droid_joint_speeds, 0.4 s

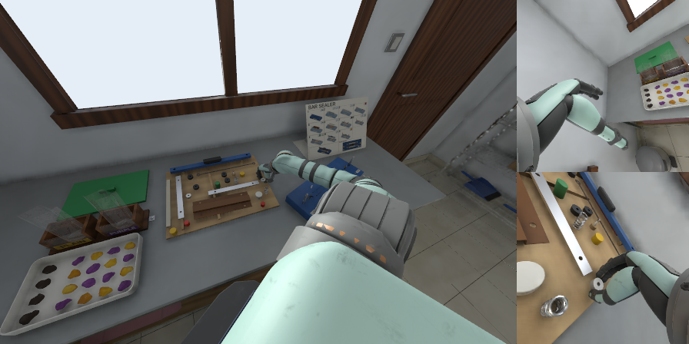R joints -10 57 0 90 64 -48 23, 377 -537 821, 0 0 -100, 98 -18 0, 24, tips 13 21 104, 20 58 105, 5 58 105. L joints 12 130 20 107 143 -82 55, 387 328 1344, 0 0 -100, -100 0 0, 81, tips 13 10 103, 18 -89 104, 3 -90 105. Torso joints 319. Base. Head -52 44. Camera 70 -65 1450, 41 -57 -72, -79 -62 4

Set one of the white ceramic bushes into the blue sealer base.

[0.00, 0.00, 0.00, 0.00, 0.00, 0.00, 0.00, 0.83, 0.000, 0.005, 0.000, 0.000, -0.011, 0.000, 0.000, -0.011, 0.000, 0.00, 0.00, 0.00, 0.00, 0.00, 0.00, 0.00, 0.00, 0.000, 0.000, 0.000, 0.000, 0.000, 0.000, 0.000, 0.000, 0.000, 0.000, 0.000, 0.000, 0.000, 0.00, 0.00]
